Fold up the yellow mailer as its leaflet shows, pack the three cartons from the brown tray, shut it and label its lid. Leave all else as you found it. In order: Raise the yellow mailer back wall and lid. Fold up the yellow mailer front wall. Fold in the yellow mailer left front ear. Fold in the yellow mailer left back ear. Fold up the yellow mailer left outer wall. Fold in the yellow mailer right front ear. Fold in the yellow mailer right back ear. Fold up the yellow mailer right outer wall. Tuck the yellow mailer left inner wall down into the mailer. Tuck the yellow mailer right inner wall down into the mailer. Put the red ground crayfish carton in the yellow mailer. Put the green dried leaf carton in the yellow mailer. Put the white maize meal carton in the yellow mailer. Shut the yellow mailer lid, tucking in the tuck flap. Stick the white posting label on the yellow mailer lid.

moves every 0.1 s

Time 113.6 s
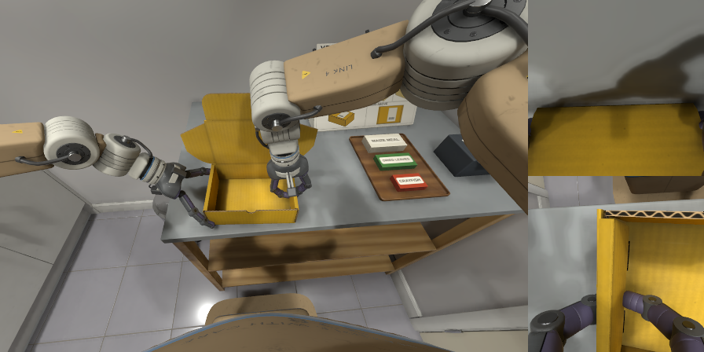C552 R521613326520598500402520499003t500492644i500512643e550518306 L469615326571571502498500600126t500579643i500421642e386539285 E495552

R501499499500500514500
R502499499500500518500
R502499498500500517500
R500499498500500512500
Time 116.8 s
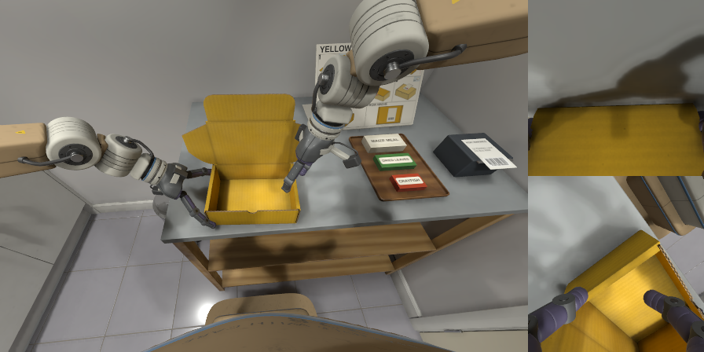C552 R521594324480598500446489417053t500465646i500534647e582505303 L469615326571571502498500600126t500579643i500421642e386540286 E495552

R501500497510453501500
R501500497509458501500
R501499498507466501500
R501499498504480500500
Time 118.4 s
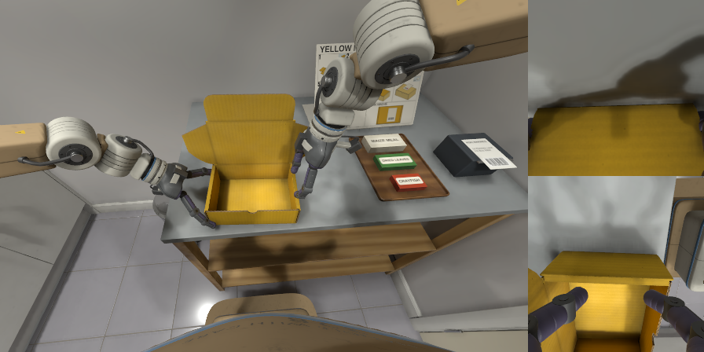C552 R521594323479598500501500400053t500465646i500534647e582502302 L469615326571571502498500600126t500579643i500421643e386540286 E495552

R502511498
R502513498
R501510499
R501511499
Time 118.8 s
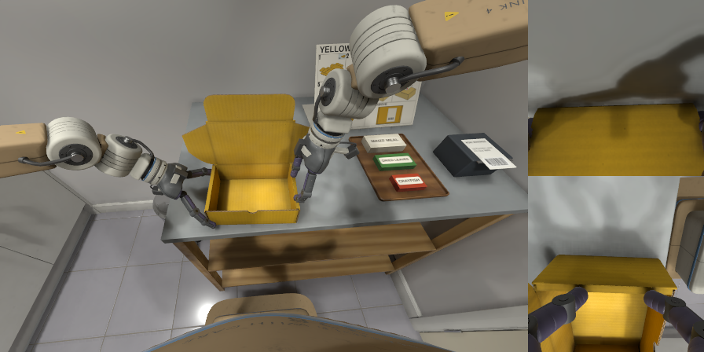C552 R521598323479598500501500400053t500465646i500535646e582505303 L469615326571571502498500600126t500579643i500421643e386540286 E495552

R501514499i500500501
R502514499
R502514498
hold
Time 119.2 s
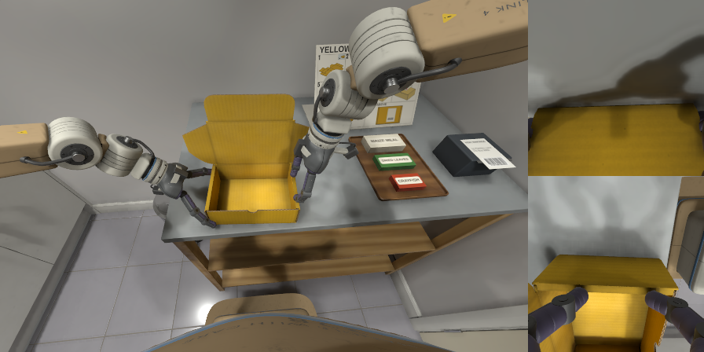C552 R521598324479598500501500400053t500465645i500535645e582505304 L469615326571571502498500600126t500579643i500421643e386540287 E495552

R502512498
R502507498t500504500i500494501e497501501
R502502498t500507500i500489500
R502501498t500508499i500488499
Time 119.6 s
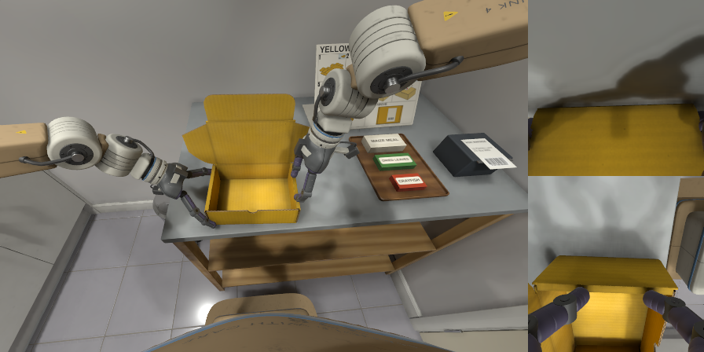C552 R521598324479598500501500400046t500468645i500531645e582504303 L469615326571571502498500600126t500579643i500421642e386540286 E495552

Ri500489499
Rt500503500i500497500
Rt500500501i500503501
Rt500498501i500506502
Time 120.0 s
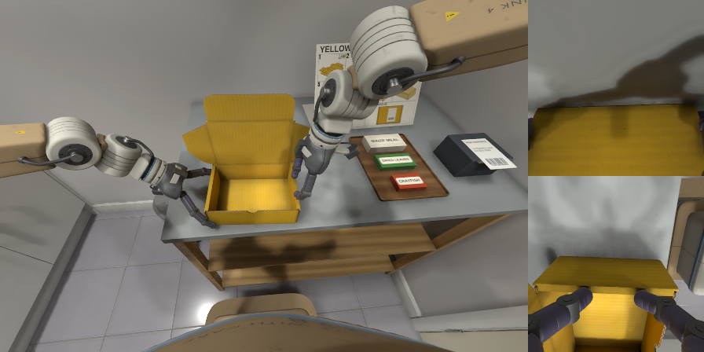C552 R521598323479598500501501400039t500470645i500525645e582504303 L469615326571571502498500600126t500579643i500421643e386540286 E495552

R500503498i500506501
R500506498t500497500i500506501
R501511498i500506501
R501514498t500497501i500507502
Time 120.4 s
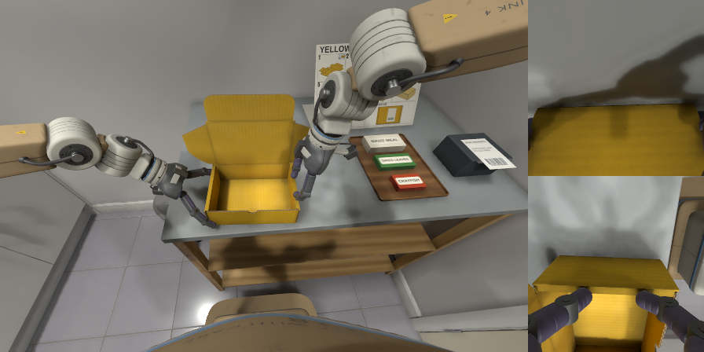C552 R521598324479598501501501400040t500469644i500526644e582504304 L469615326571571502498500600126t500579643i500421643e386540286 E495552

R501515498
hold
Rt500496502
R501512498
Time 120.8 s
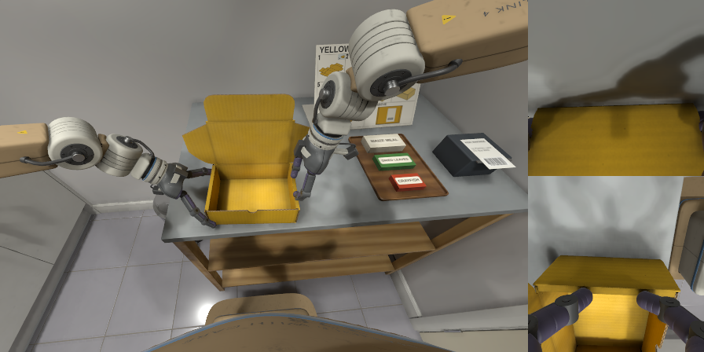C552 R521598324479598501501502400041t500470644i500527643e582505304 L469615326571571502498500600126t500579643i500421643e386540287 E495552

R502507497
R501501497
R501500498
hold
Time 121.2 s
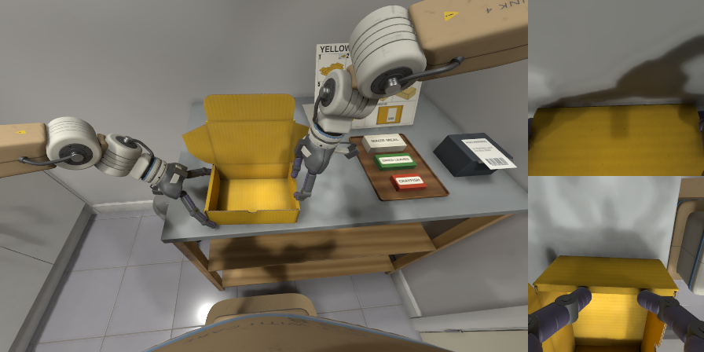C552 R521598323479598500501500400043t500468645i500528645e582504303 L469615326571571502498500600126t500579643i500421643e386540286 E495552

R501501498
hold
R501500498
R501494498i500505501
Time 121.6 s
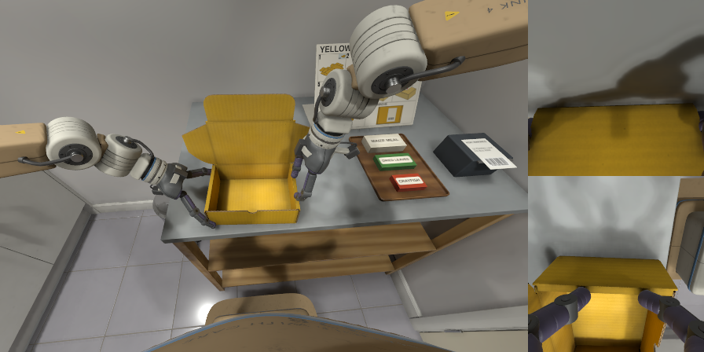C552 R522598323479598500501500400046t500467646i500530646e582504303 L469615326571571502498500600126t500579643i500421643e386540286 E495552

R500488498
R500489499t500498500i500503500
Rt500499500
R501498499
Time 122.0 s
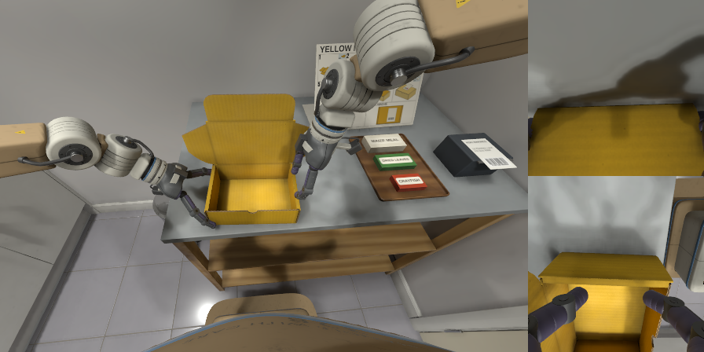C552 R521595323479598500501500400052t500465646i500534646e582502302 L469615326571571502498500600126t500579643i500421643e386540286 E495552

hold
R503498497t500494500i500506500 Lt500477507i500539509
R512492490t500482500i500518500 Lt500492503i500513505
R524486483t500477500i500525500 Lt500501500i500499500
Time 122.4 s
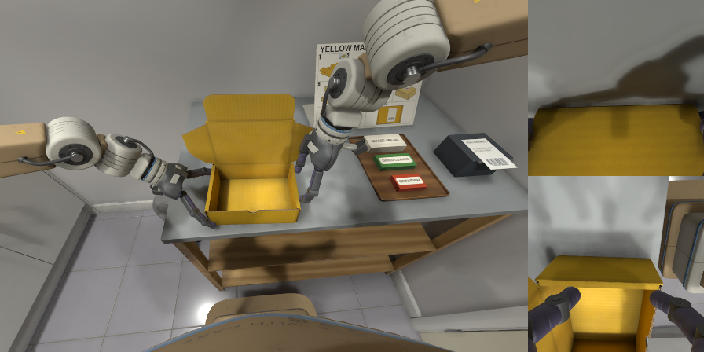C552 R525593320479598500501500400075t500453646i500545647e585502301 L469615326571571502498500600126t500581642i500420642e386540285 E495552

R543487482t500482500i500520500 Lt500502498i500497498
R558493485500502500500e551496478 Lt500504497i500496497
R563498494500510499500e550501476 L500499499t500514489i500485491
R559502502500519498500e544510479 L499499499i500483489
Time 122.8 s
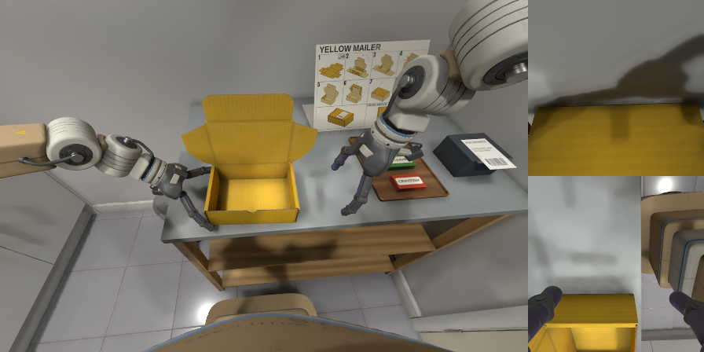C552 R547590316480598503491501400103t500440646i500560647e604500292 L469615326571571502498500600126t500591635i500410636e385540286 E495552

R556505511500528498500e539519483 L497498499t500507495i500491495
R554507516501534498500e533519484 L495497499i500501500
R553508518502537498500e530523485 L490495499t500498502i500503502
R552508519503538499500 L484493498500501500500
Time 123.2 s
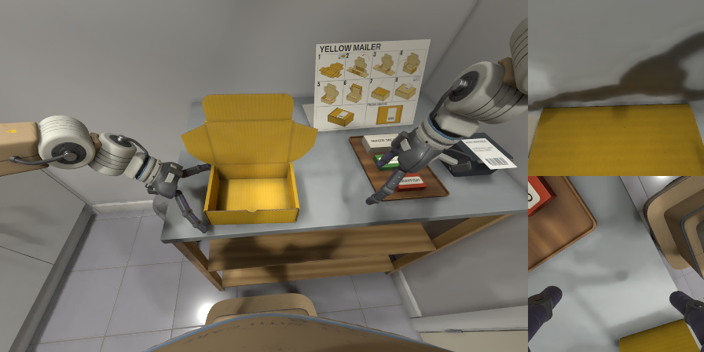C552 R570593323485598513445503416103t500440646i500560647e621508283 L466614326571571502498500600126t500594633i500407634e384539285 E495552

R552508519504538501500 L477488497
R553508519505539502500 L471483497500501500500
R552509519506538503500 L469480498
R550508519506537504500 L471480498
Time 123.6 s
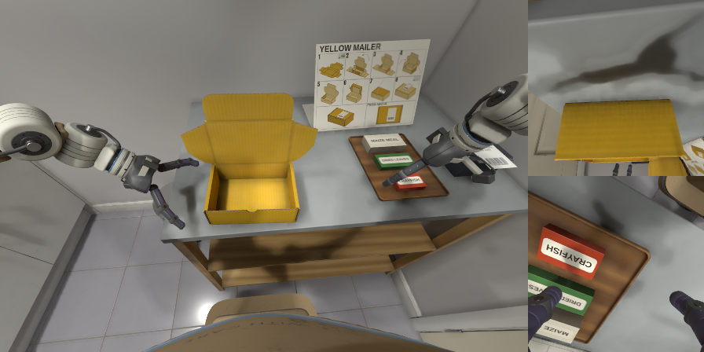C552 R592598332491596527409503458103t500440646i500560647e631517274 L454607325571571501499500600126t500593633i500407634e378534279 E495552

R545507516505532504500 L477484498
R537505512505526504500 L482488499
R521502507503515502500 L491493499
L496497499
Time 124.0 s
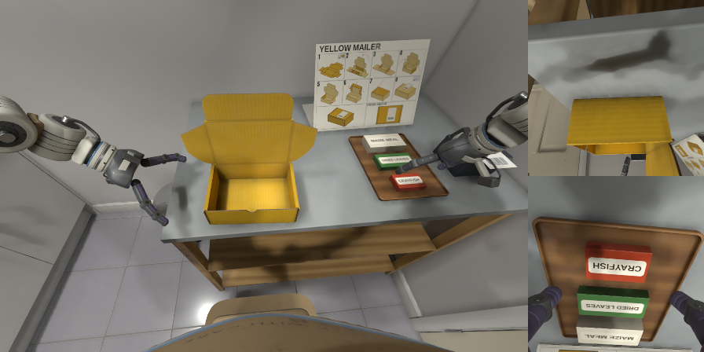C552 R605600337495594533401499488103t500440646i500560647e636523268 L448603325570571501499500600126t500593633i500407634e375532275 E495552

hold
hold
R500499499501500500500
hold
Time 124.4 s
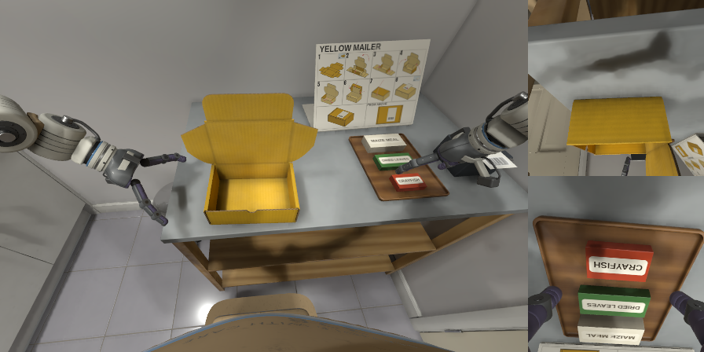C552 R605600337496594534401500488103t500440646i500560647e636523268 L447603325570571501499500600126t500593633i500407634e375531275 E495552

hold
R499498499 L499499499
hold
hold
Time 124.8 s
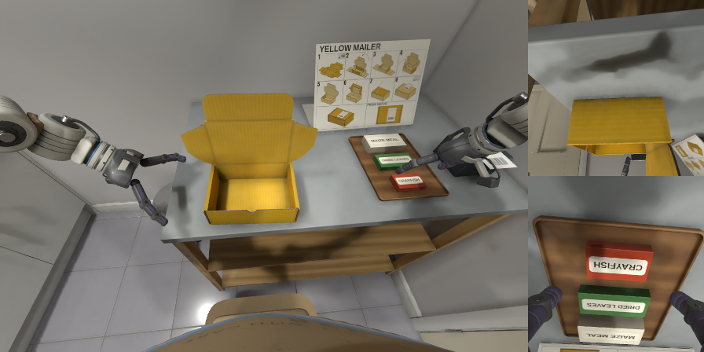C552 R605600337496594534401500488103t500440646i500560647e636523268 L447603325570571501499500600126t500593633i500407634e375531275 E495552

hold
R499505498500501500500
R499513498500502500500e499508505
R499522498500502500500e500513505
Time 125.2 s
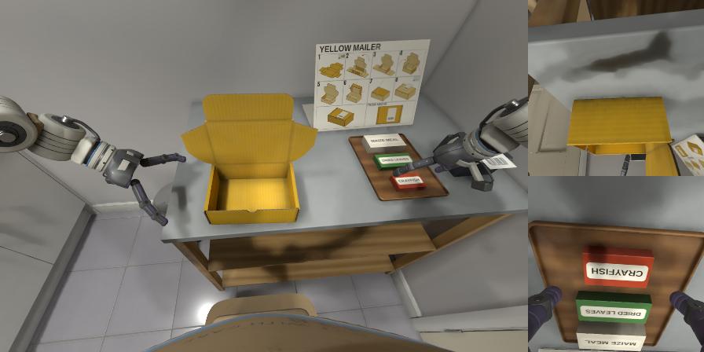C552 R605604337496594534401500490103t500440646i500560647e636525269 L447603325570571501499500600126t500593633i500407634e375532275 E495552

R499526498500502500500
R499524498500502500500
R499517498
R500508498
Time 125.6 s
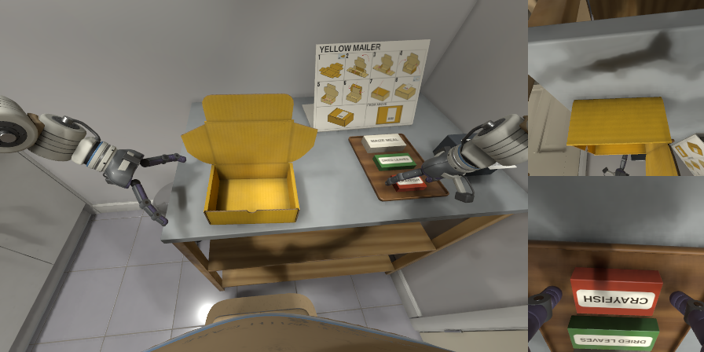C552 R604613336497594534400500492103t500440646i500560647e636529271 L447603325570571501499500600126t500593633i500407634e375532275 E495552

hold
hold
hold
hold
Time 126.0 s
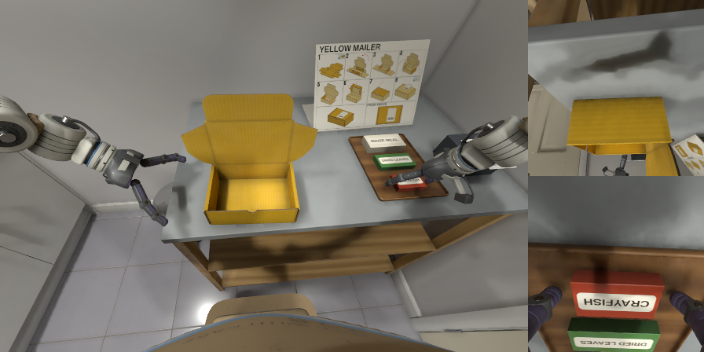C552 R605614336497594534400500492103t500440646i500560647e636529270 L447603325570571501499500600126t500593633i500407634e375532275 E495552

hold
R498498500
hold
R499498499
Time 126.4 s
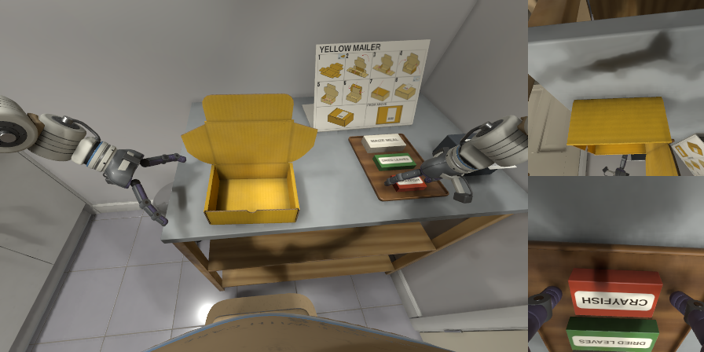C552 R604614336497594534400500492103t500440646i500560647e635529271 L447603325570571501499500600126t500593633i500407634e375532275 E495552

hold
hold
Rt500508500i500494500
Rt500514500i500488500
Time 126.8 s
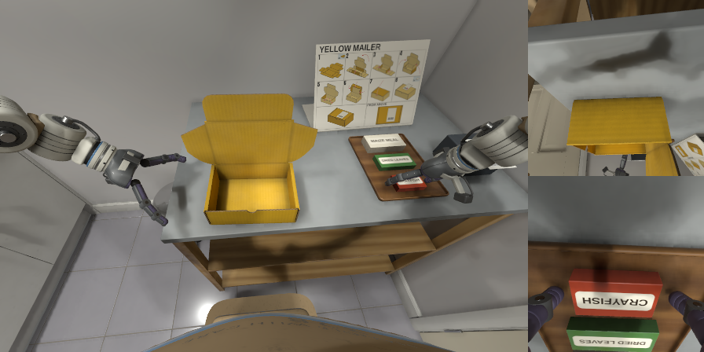C552 R604613336497594534400500492096t500444646i500557647e636529271 L447603325570571501499500600126t500593633i500407634e375532275 E495552

Ri500488500
Ri500488500
Ri500488500
Rt500495500i500499500
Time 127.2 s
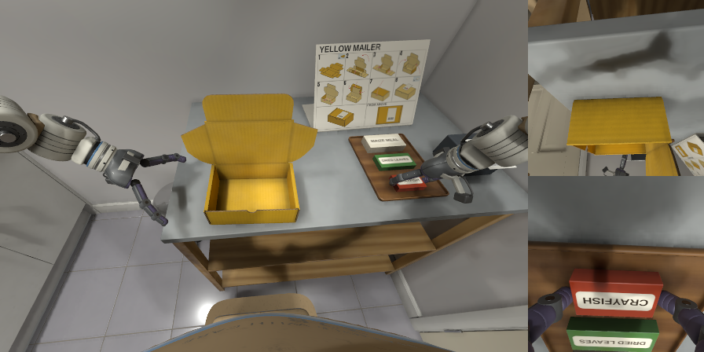C552 R604613336497594534400500492077t500452646i500545647e636529271 L447603325570571501499500600126t500593633i500407634e375532275 E495552

Rt500496500i500496500
Rt500502501i500492500
Rt500510500i500483499
hold
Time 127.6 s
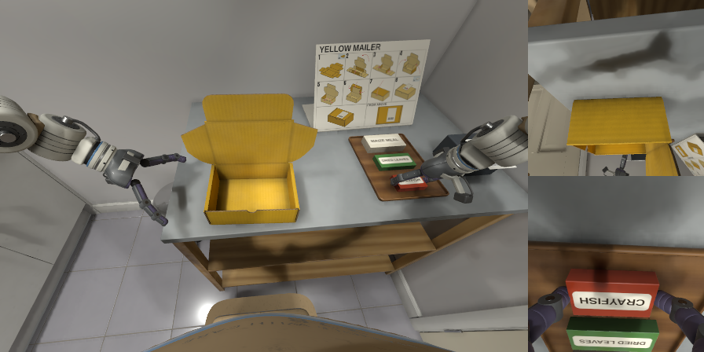C552 R604613336497594534400500492075t500450647i500542647e636529271 L447603325570571501499500600126t500593633i500407634e375532275 E495552

R500498499t500511499i500484498
R500493499
R499486499
R499479499
